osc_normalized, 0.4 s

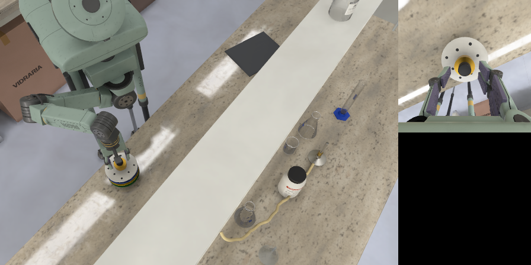R 520 -168 1033, 1 0 -100, -18 -98 0, 60. Base. Camera 1169 -273 2219, -41 31 -86, 58 82 2

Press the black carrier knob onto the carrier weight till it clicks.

[-0.074, 0.046, 0.160, 0.000, 0.000, 0.000, -0.50, 0.000, 0.000, 0.000]
